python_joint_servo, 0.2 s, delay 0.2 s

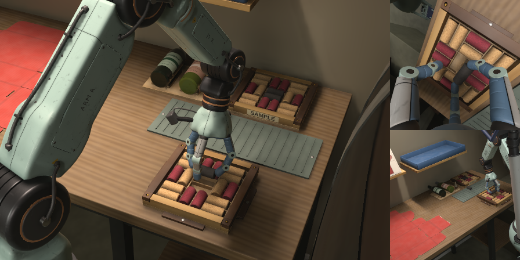R joints 27 33 101 -3 59 -16, 358 -218 68, -33 5 -94, 93 -16 -34, 55, tips 0 -35 146, 31 18 147, -31 17 147. Torso joints 292. Base. Camera -543 -395 915, 76 17 -62, 24 -97 3
arm.servo_j([0.472, 0.578, 1.763, -0.060, 1.024, -0.271])
arm.gripper.move(0.055)
arm.move_thumb(0.000, -0.035, 0.146)
arm.move_index(0.031, 0.018, 0.147)
arm.move_middle(-0.031, 0.017, 0.147)
torso.move(0.292)
base.move(0.000, 0.000, 0.000)

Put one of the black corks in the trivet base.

arm.servo_j([0.469, 0.602, 1.759, -0.066, 1.013, -0.274])
arm.gripper.move(0.040)
arm.move_index(0.026, 0.017, 0.145)
arm.move_middle(-0.027, 0.017, 0.145)
